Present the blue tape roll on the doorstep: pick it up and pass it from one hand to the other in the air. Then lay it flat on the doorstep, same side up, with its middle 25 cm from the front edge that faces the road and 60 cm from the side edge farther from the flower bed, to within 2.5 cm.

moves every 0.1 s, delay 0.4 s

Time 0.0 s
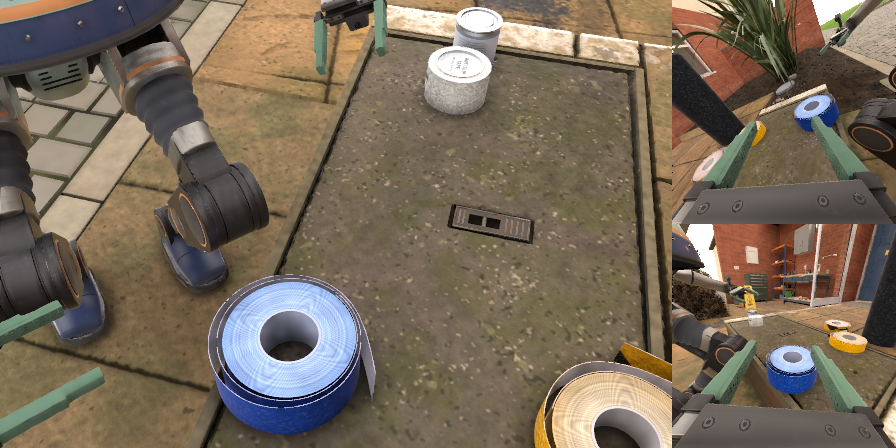C549 R438640332578509562561508421080e358601349 L505635443499517401408539507080e439600499

hold
R505504505498500502500 L501502491502501501500
R512510512496501505500 L503506478506502502500
R518515519494501508500 L505509466510502502500
R521519524492502510500 L507511458512503503500
R524521526491502511500 L507512454513504503500
R525522527491502512500 L507513453514504503500
R525522527491502512500 L507513453514504504500e530513490
R524522526491502512500 L507512454513503504500e534514485
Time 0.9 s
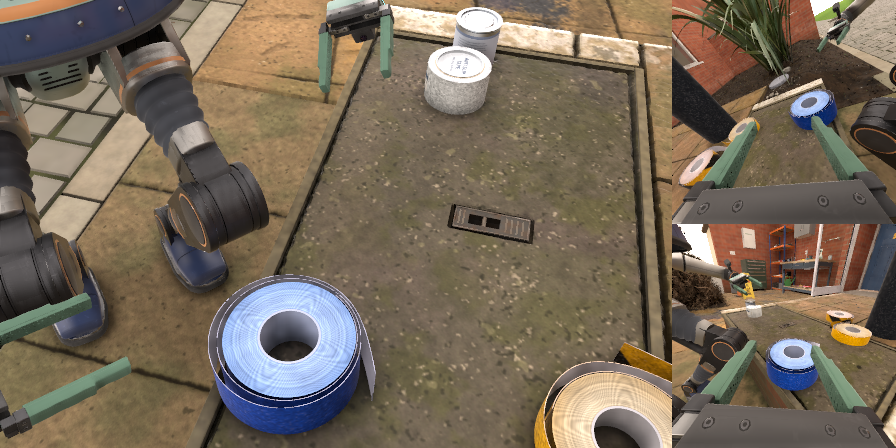C549 R446647341577526558558508419080e354604353 L508639427494531405407533517080e443602498

R524522526491502512500 L508512455514503503500e537513482
R525522527491502512500 L508512454514504503500e542513476
R524522526490502512500 L508512454514504504500e543512470
R523521525490502511500 L507512454514503504500e542510465
R522519524491502511500 L507511456513503503500e539507460
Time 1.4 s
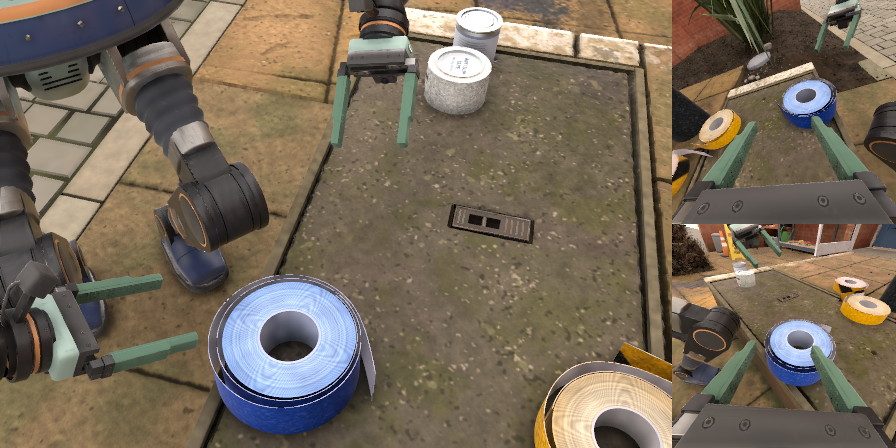C549 R458658354571549550554506416080e356606357 L512645404485551415407522530080e461609492

R522518523491502512500 L507510457513503503500e536504456
R519516519492502510500 L507508463511503503500e530500458
R515514516493501509500 L506507469509502502500e523498463
R509509510495501506500 L503505480506501501500
R504503504 L501502492
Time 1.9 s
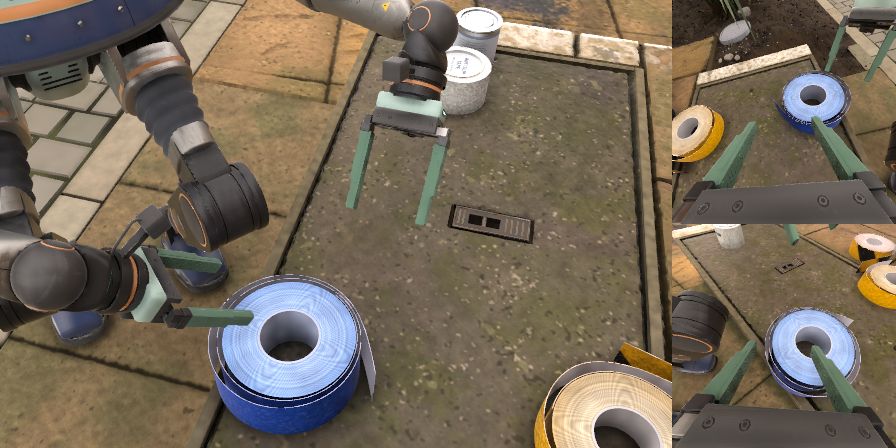C549 R472670370558573535550502414080e367607358 L516652376474570434409505541080e484614472

R500501501
L500499500500500500500
hold
hold
Re502494491
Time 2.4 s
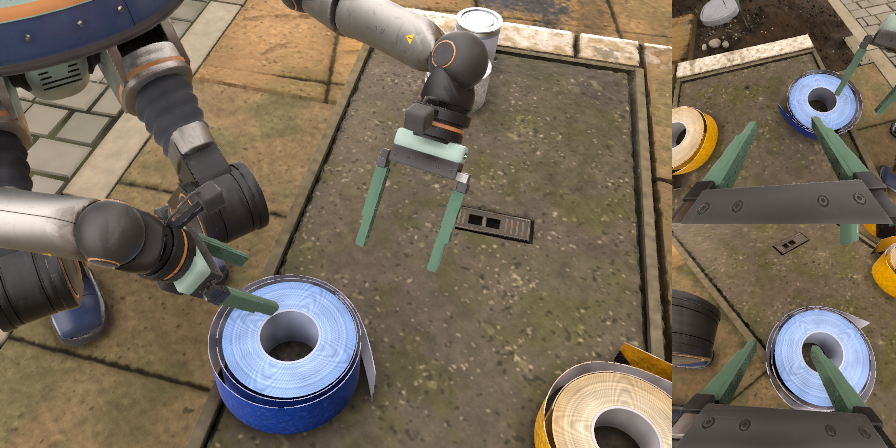C549 R476673373554579530549500413080e374607360 L518654369472574440410500543080e491613461

Re504487481
Re505483477
R499501500500500501500e507481478
R499501500e509480479
Re510479480
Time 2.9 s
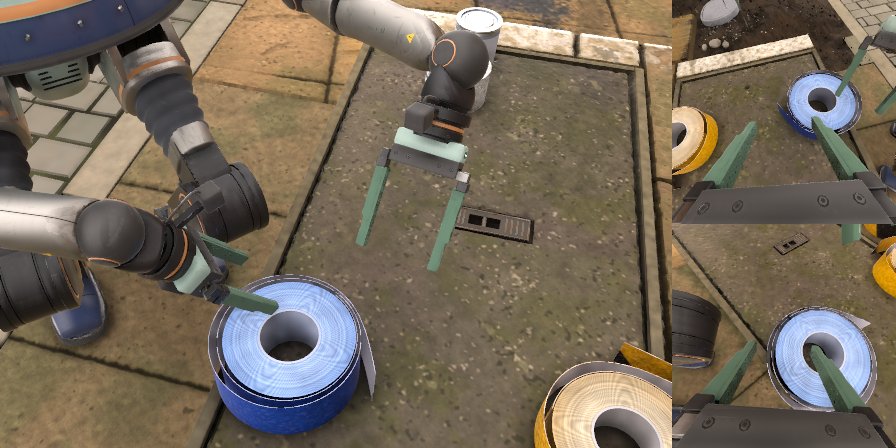C549 R476673373554579530549500413080e375605356 L518653369471575440410500543080e491613461

R499500499e511478483
R499500500e513477485 L500500500
Re515477487
R499501500e516478489
R499500499e517476490
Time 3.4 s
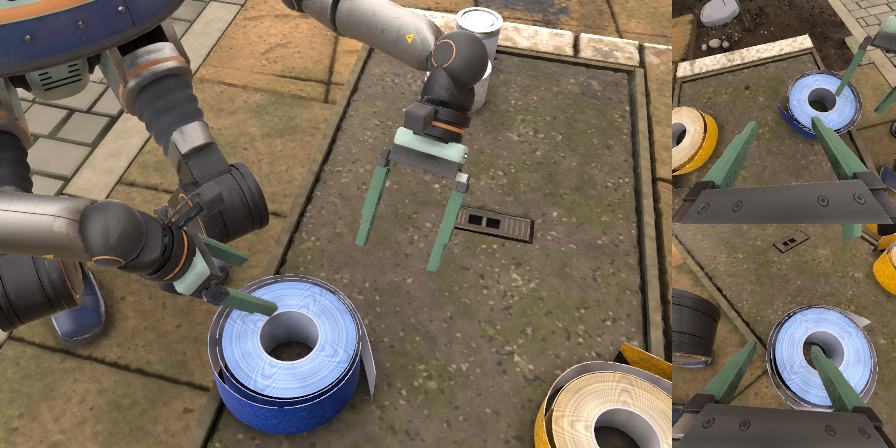C549 R476673373554579530549500413080e380594346 L518653369471574440410500543080e491613461

R499500499e518478493
R499500499500500501500e518480496
Re518481498
Re516484500
R500500499e513487501
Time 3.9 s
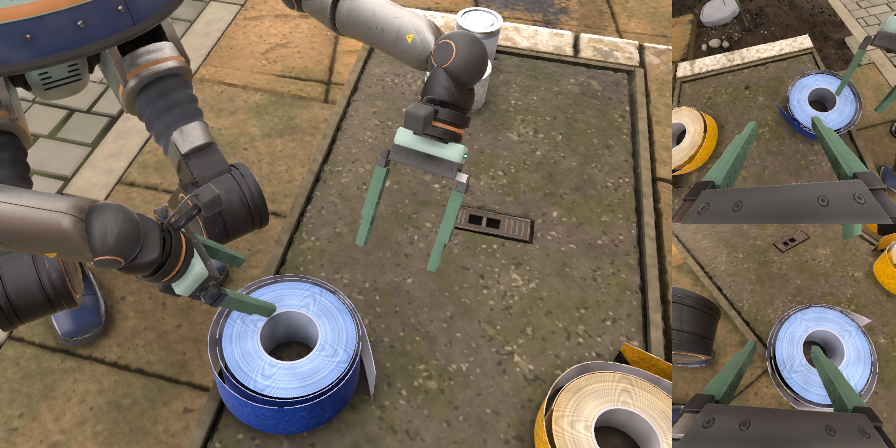C549 R476673373554579530550500413080e389581340 L518653369471574440410500543080e491613461

Re511490501
hold
R500503501e504498502
R503511502
R507520502
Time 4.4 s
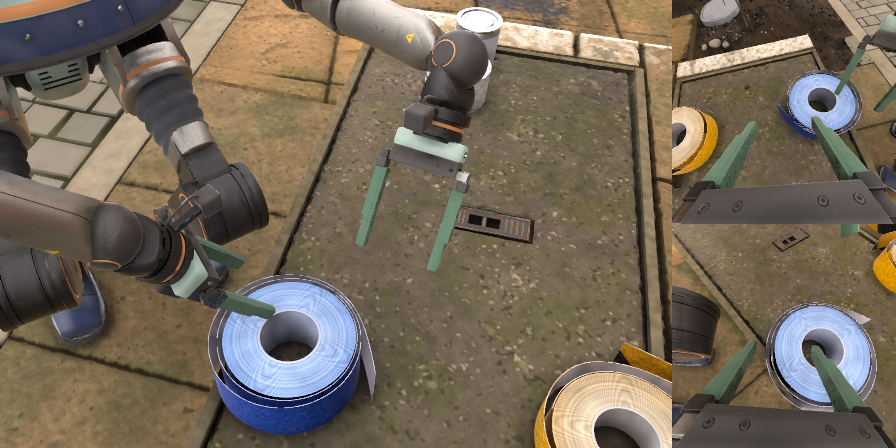C549 R476673373553579530550500413080e397573340 L518654369471574440410500543080e491613461

R508524502
R509524502
R510524501
R510522499
R509519498
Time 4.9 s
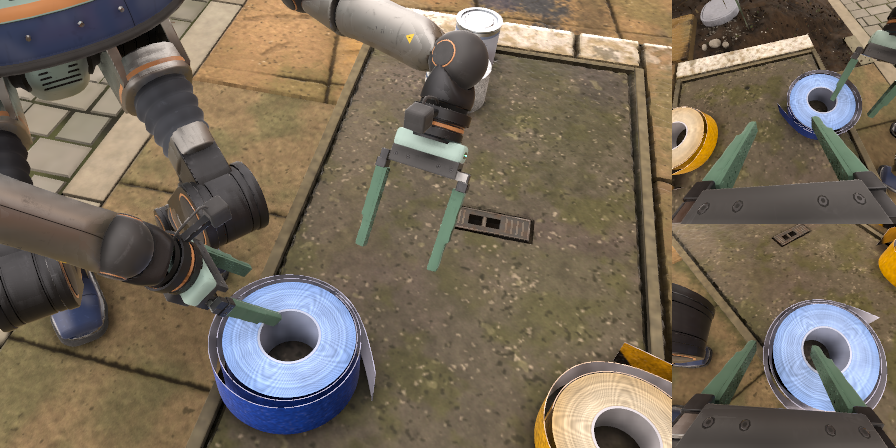C549 R478680374553579531550500413080e397582345 L518653369471574440410500543080e491613461

R508515499
R504508500
hold
hold
hold
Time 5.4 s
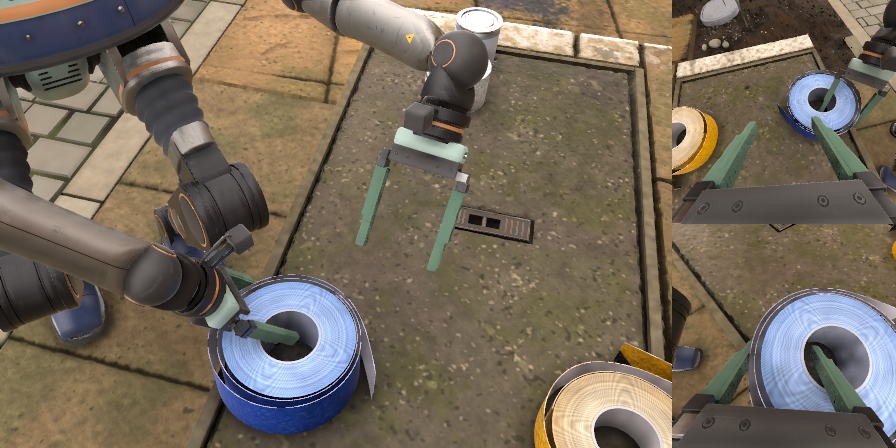C549 R483692374553579531550501413080e398596359 L518653369471574440410500543080e491613461

R500500499500500499460
R500500499500500499460
R500500500500500500460
R500500501500500500460
R500501501500500500460
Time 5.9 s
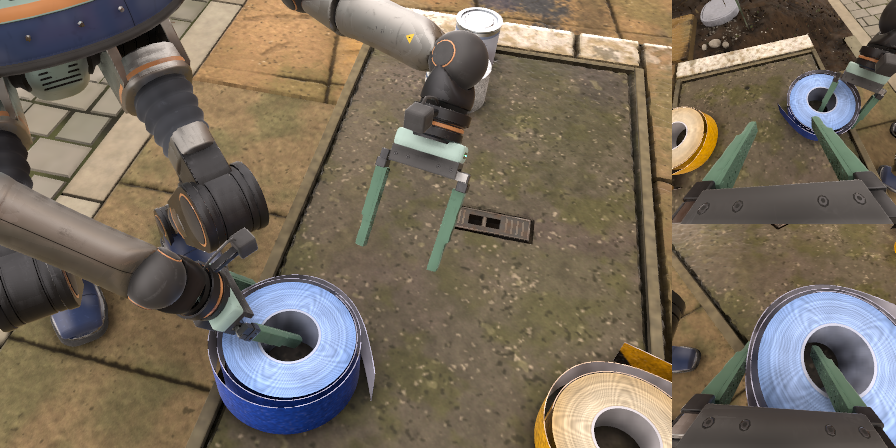C549 R483692373553579530549500413075e398596360 L518653369471574440410500543080e491613461

R499501499501501500460
R499501499501501500460
R499501499501501500460
hold
hold
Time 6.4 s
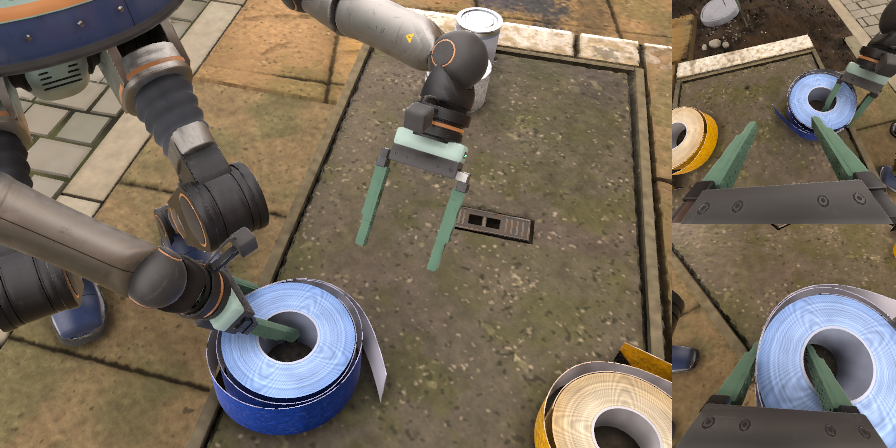C549 R483692374553579530550499413060e399596360 L518653369471574440410500543080e491613461

hold
hold
hold
hold
hold
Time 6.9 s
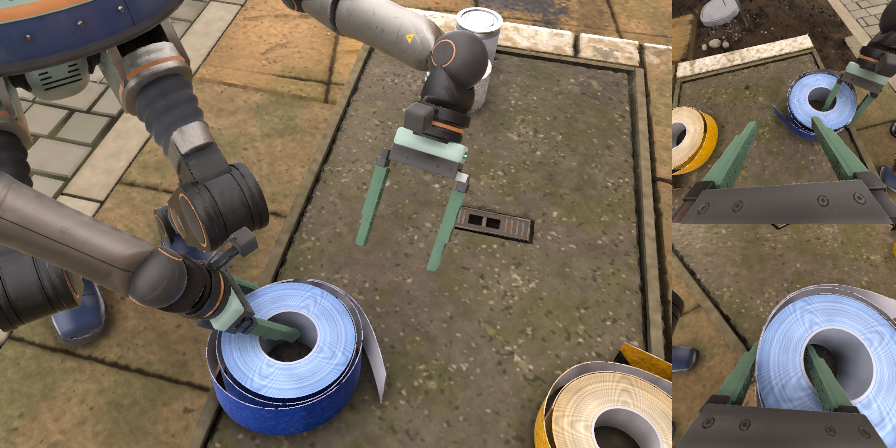C549 R483692374553579530550499413060e399596360 L518653369471574440410500543080e491613461

hold
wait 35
R501497499500500501500 L498502495502500499500
R503490498498500502500 L495504488506500497500
R506482497496500504500 L492505482509500496500
R508475496494498504460 L490506478512500494500
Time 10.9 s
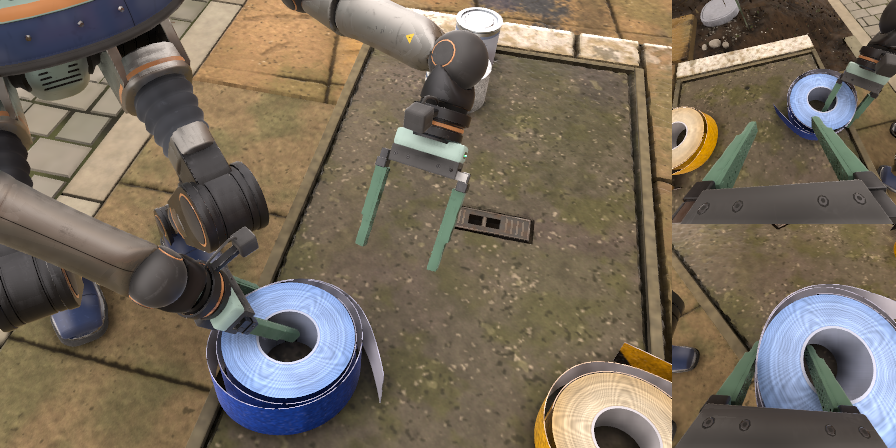C549 R483692374553579530550500413060e399596360 L518653369471574440410500543080e491613461

R509472497493497504460 L489506477512500494500
R509472494493498505460e520463491 L490506477512500494500
R508475494493499504460e516470495 L491505480511500495500
R507479495493499503500e512476497 L492503482509500495500
R505486497495499502500e508484499 L495502489506500497500
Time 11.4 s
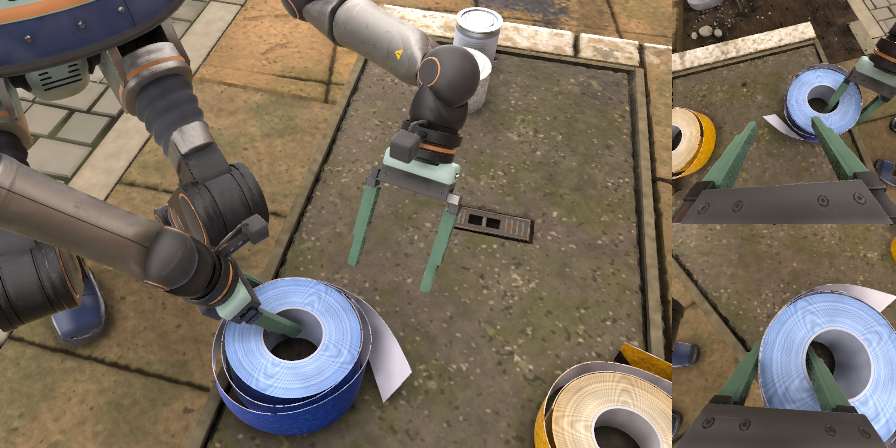C549 R485685373547585524550497413058e407583354 L514656361477584452410500543080e493612450

R503492497e504491499 L498501496
hold
hold
hold
hold
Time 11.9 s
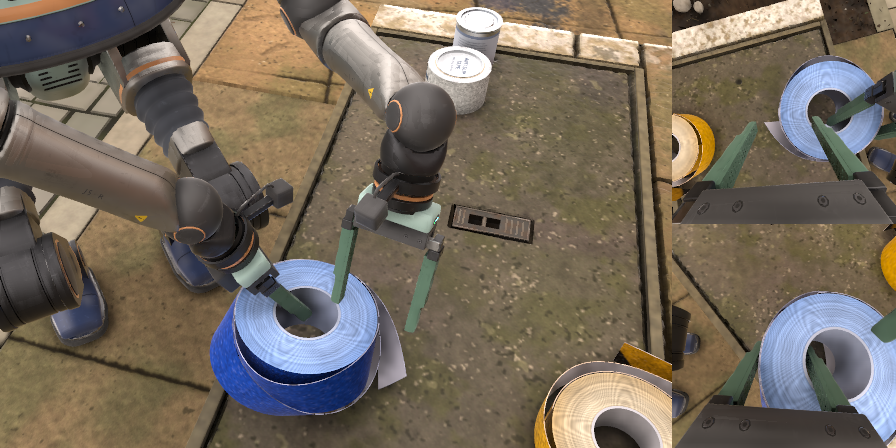C549 R488676372540590518552494415058e412574352 L510658352483593466410499543080e494610438

hold
hold
hold
hold
hold
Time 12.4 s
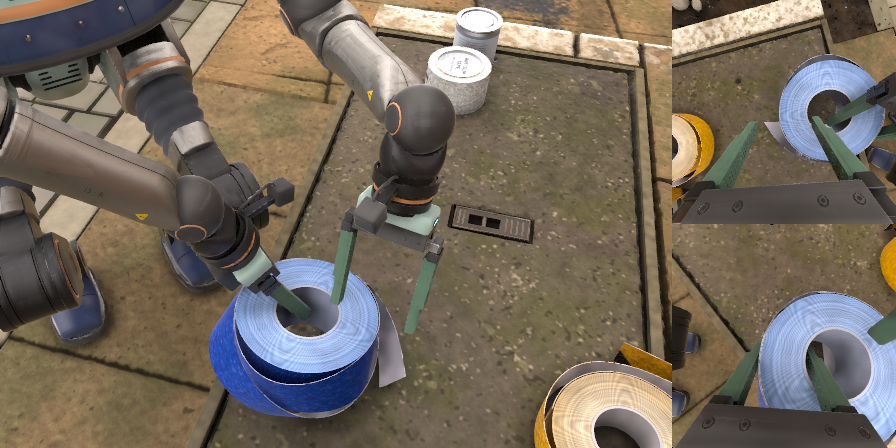C549 R488675371540590518552494415058e412574352 L510658352483593466410500543080e494610438

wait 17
L496502501496500504500
L493506502493499508500
L493514500494499506500e490506507
L493522495496500503500
L492527493
R501498498 L492526492
L492525493
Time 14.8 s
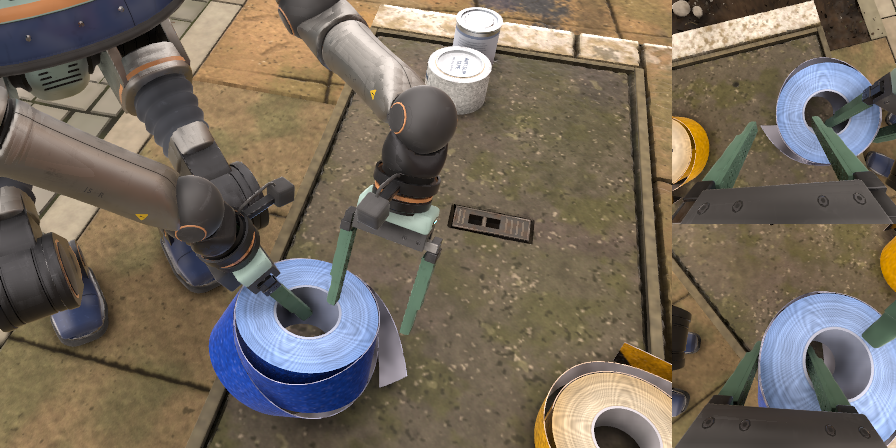C549 R488675371540590518552494415058e412574352 L508661352477588459410496543080e492612441

L492525494
L492522495
L494518497
L496510499
hold
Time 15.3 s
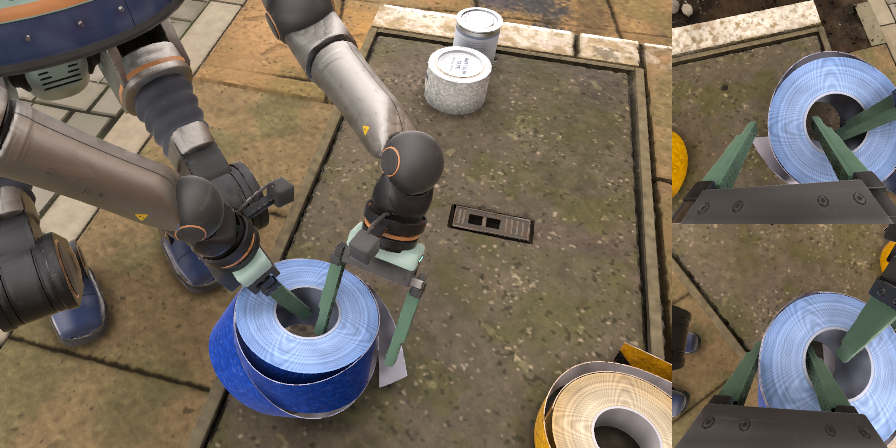C549 R488676371540590518552494415058e412574352 L504674348475588458410495543080e488612437

hold
hold
hold
hold
hold
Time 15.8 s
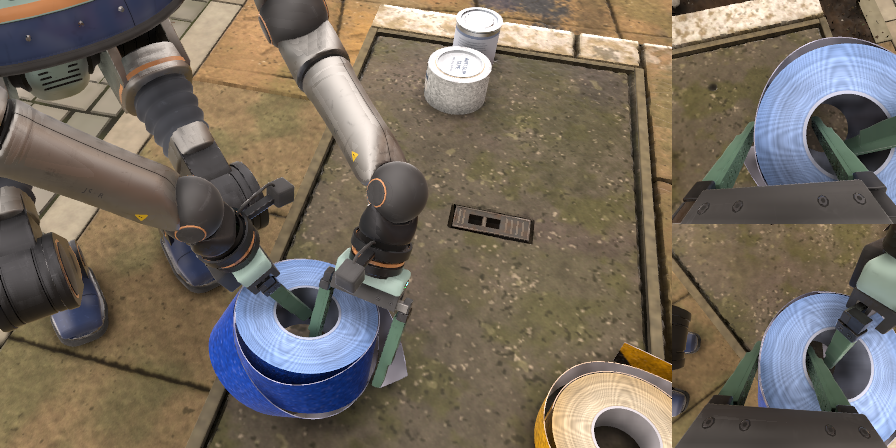C549 R488676371540590518552494415058e412574352 L502681347476588458410496543080e487612435

L500500500500500500460
L500500500500500500460
L500499500500500500460
L500499500500500500460
L500499500500500500460
L501500500500500500460
L501500500500501500460
L501500500500501500460
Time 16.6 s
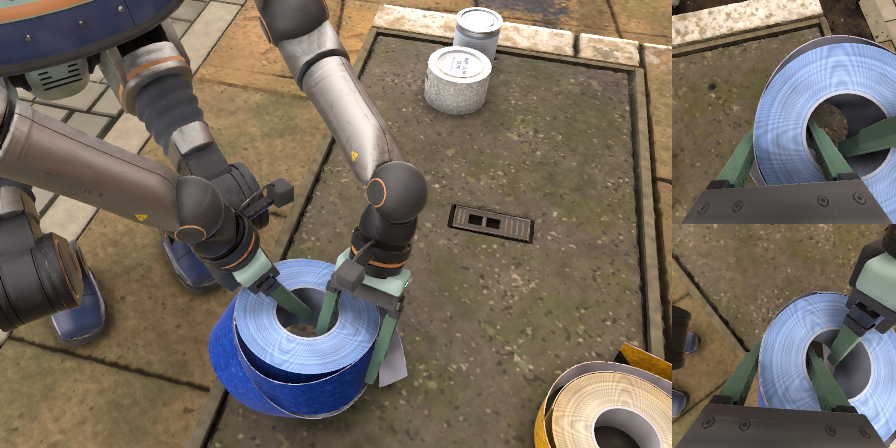C549 R488676371540590518551494414058e412574352 L502681347476588458410495543057e487612435

hold
hold
hold
hold
hold
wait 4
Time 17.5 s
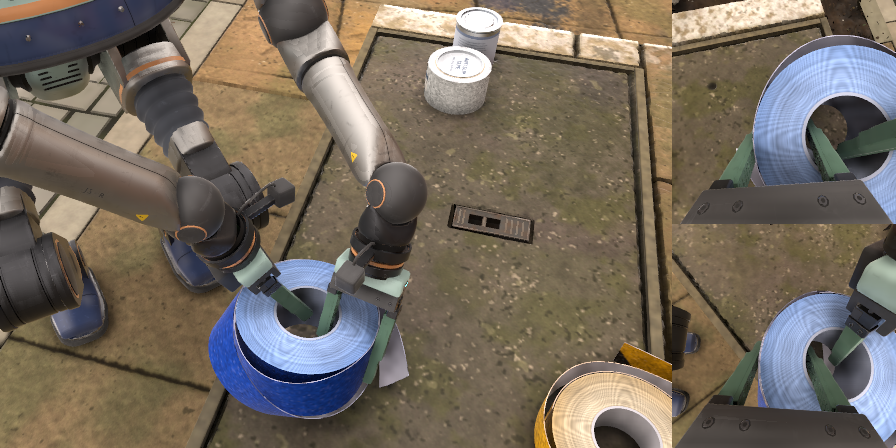C549 R488676371540590518552494415058e412574352 L502681347476588459410495542056e487612435

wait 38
R500500500500500500500
hold
L500498500
hold
hold
hold
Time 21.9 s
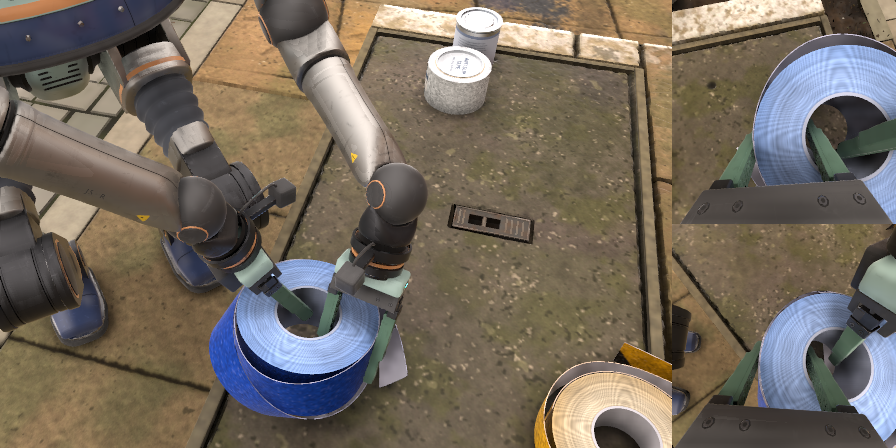C549 R488676372539590518552494415058e412575353 L502681347476588459409495542056e487612435

R500500500500500500500
hold
hold
hold
R500498500
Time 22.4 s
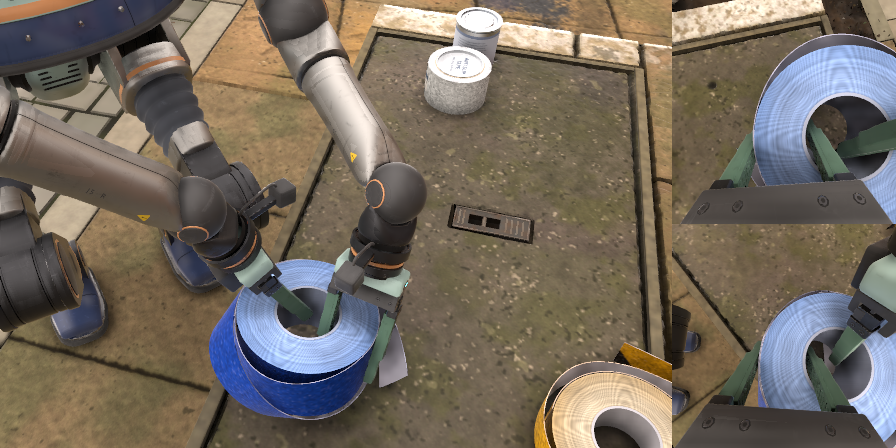C549 R488676372539590518552494415057e412575353 L502681347477588459409496542056e487612435

R500498500500500499513
hold
hold
L500496499500499501460
R499494499499500499500 L500496499500500501460
R497484497e499483489 L500496500500500501460
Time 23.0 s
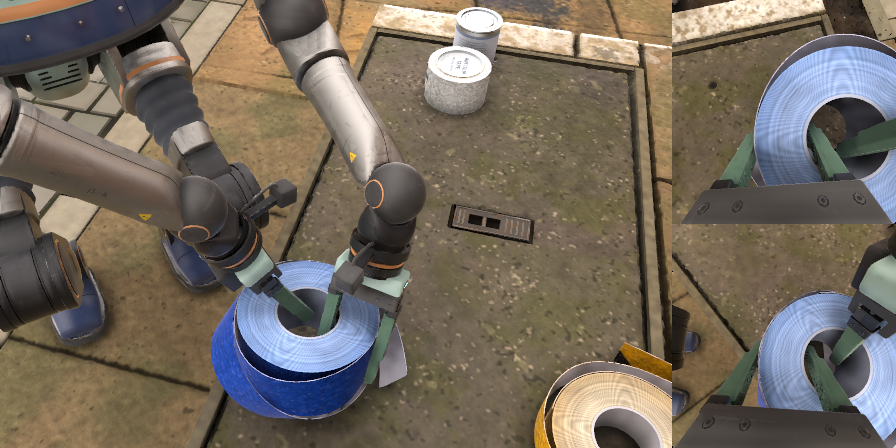C549 R489676372540590517552494415070e412574353 L502682347476588459410496543055e487612435

R495476495499500499500e493480483
R494473496e488483481
R495472496e487485482
R494473496e486487483
R495480499e488491488
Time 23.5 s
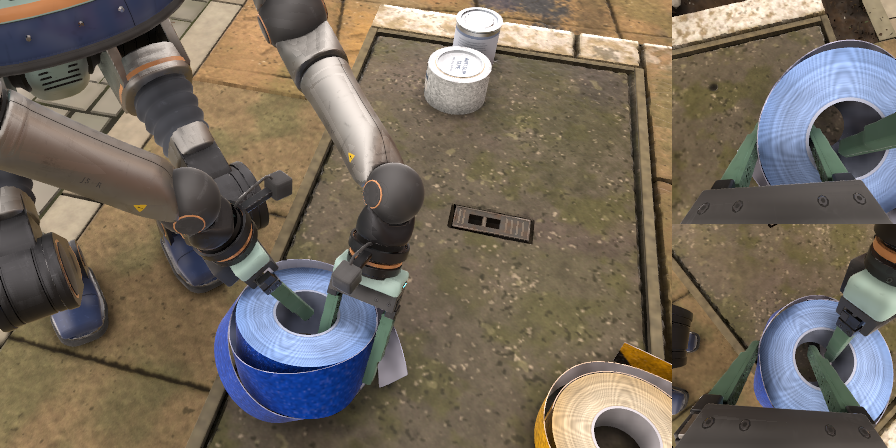C549 R487669370541590516552492415070e411568349 L502681347477588458410497543054e487612436

R498491500
R500498500
hold
hold
hold
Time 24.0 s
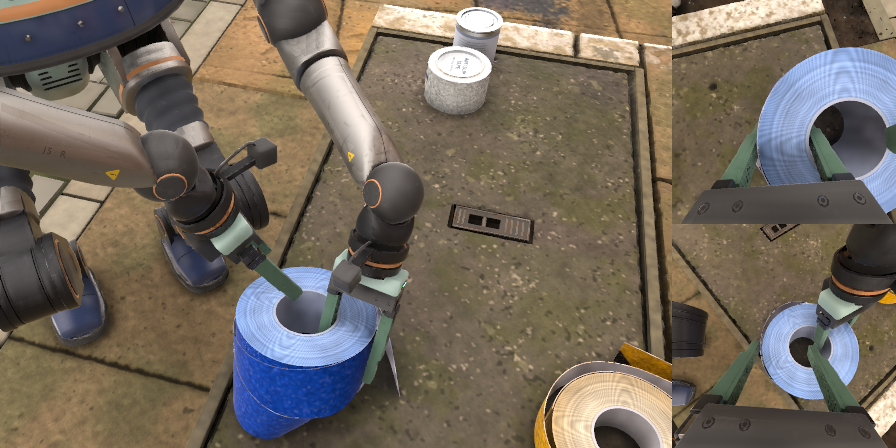C549 R485659369541590516552491415070e405563342 L502681347477588458410498543054e487612436

hold
hold
hold
hold
hold
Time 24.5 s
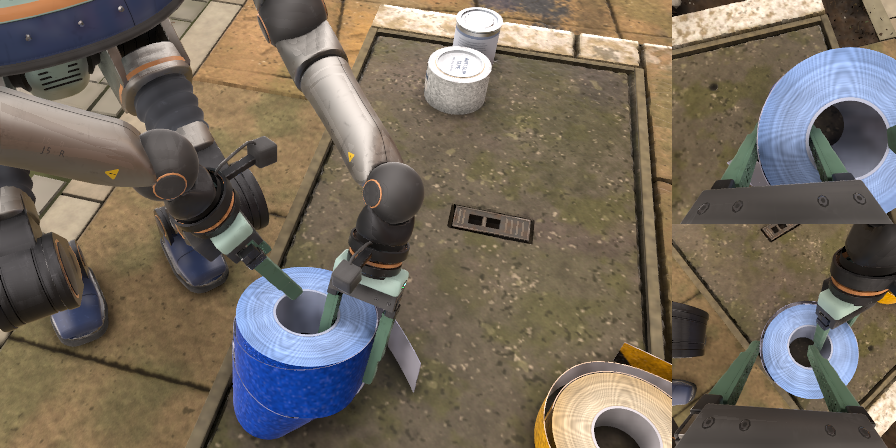C549 R485659369541590516552492415070e405563342 L502681347477588458410498543054e487612436

hold
hold
hold
hold
hold
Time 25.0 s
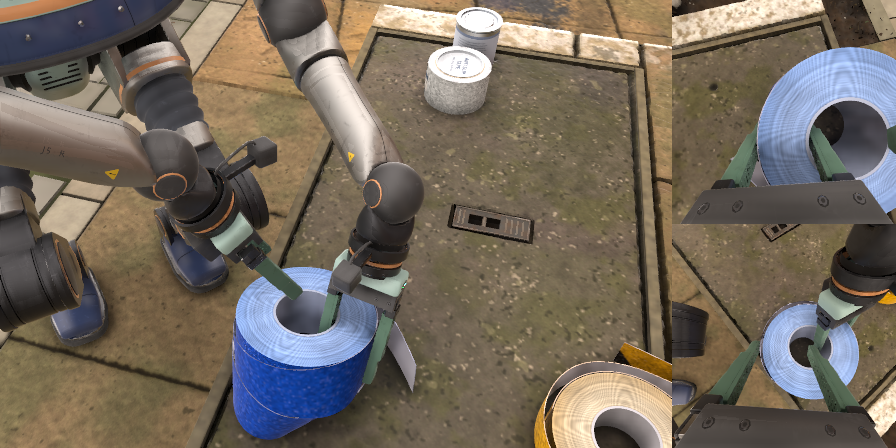C549 R485659369541590516552492415070e405563342 L502681347477588458410498543054e487612436

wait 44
R493496497503500497500e484503490 L502505505505499501500
R486493494506500493500e469509482 L505514509509497499500
R481490490508501491500e455514478 L507521514513496498500e508494490
R479489490509500490500e451515481 L510523519514494498500e514492492
R476488488509500488500 L518518529511490498500e515496507
R476487489510500488500 L521510538507487500500e511502525
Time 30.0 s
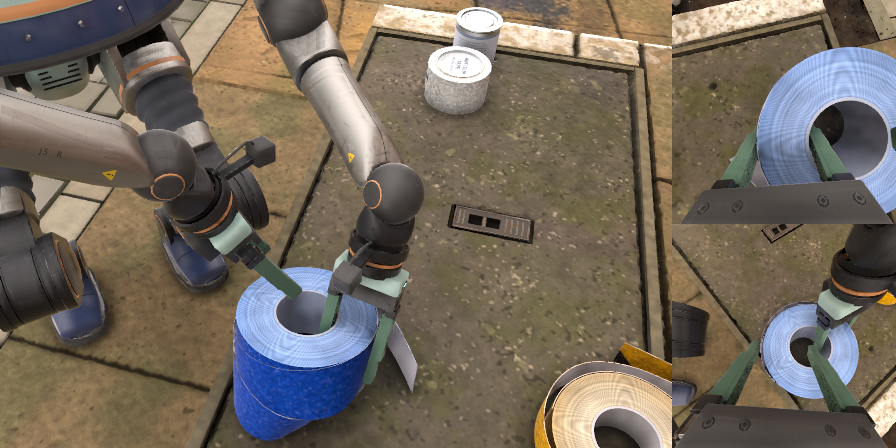C549 R482657367545587520551493414070e399564338 L503685349480591463409497541054e487612434

R477487490510500489500 L523503543504485501500e508506537
R479489490509500489500 L524499541501483501500e505506540
R481490491507500490500 L524497541500482502500e503504540
R486492493506500493500 L523497540500483502500e502502536
R493495496503500496500 L523497540500483502500e501500534
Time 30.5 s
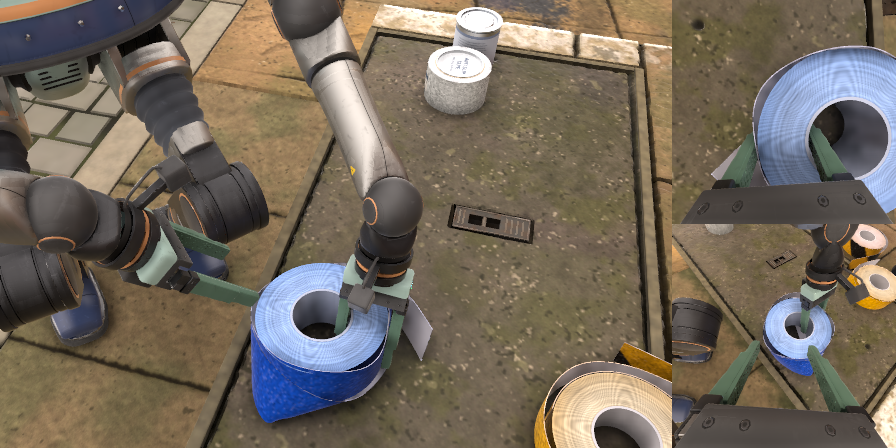C549 R470651361561572533550498413070e372572330 L512694365490596475402495521054e492611442

L523497540500483501500e500498532
R500500501 L522497539500483501500e499497529
L521497538500483502500e499497527
L523497540500483502500e499496526
L522497539500483502500
